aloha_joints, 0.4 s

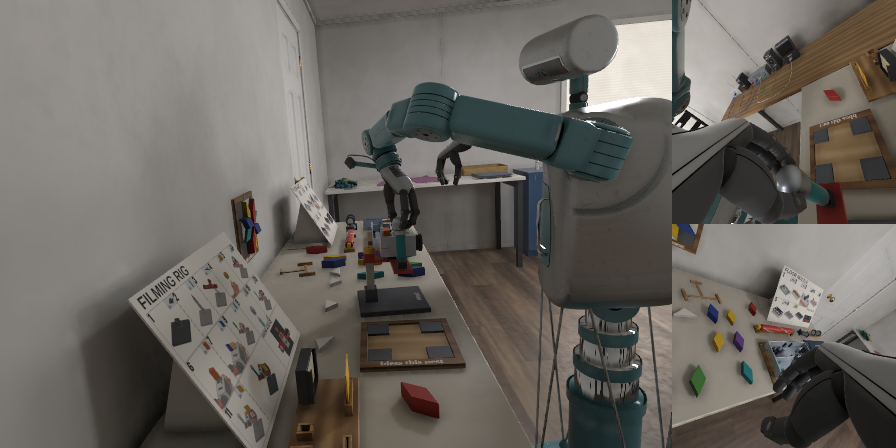R joints 119 63 -91 139 74 -106 105, 408 -278 286, 0 0 -100, 82 -57 0, 31, tips 15 24 124, 24 69 126, 7 70 125. L joints 119 16 -113 78 123 -113 -161, 462 163 242, 3 1 -100, 78 -63 2, 27, tips 14 -24 125, 24 -67 125, 6 -66 125. Torso joints 291. Base. Camera 193 1166 454, 39 -90 -19, -92 -38 -8
[2.069, 0.275, -1.975, 1.363, 2.148, -1.970, -2.818, 0.28, 0.014, -0.024, 0.125, 0.024, -0.067, 0.125, 0.006, -0.066, 0.125, 2.082, 1.093, -1.588, 2.420, 1.295, -1.851, 1.831, 0.32, 0.015, 0.024, 0.124, 0.024, 0.069, 0.126, 0.007, 0.070, 0.125, 0.291, 0.000, 0.000, 0.000]

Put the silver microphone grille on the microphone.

[2.064, 0.281, -1.973, 1.343, 2.174, -1.969, -2.766, 0.33, 0.015, -0.023, 0.125, 0.024, -0.069, 0.125, 0.006, -0.068, 0.125, 2.082, 1.092, -1.589, 2.420, 1.294, -1.851, 1.831, 0.33, 0.014, 0.024, 0.124, 0.024, 0.069, 0.126, 0.007, 0.070, 0.125, 0.291, 0.000, 0.000, 0.000]
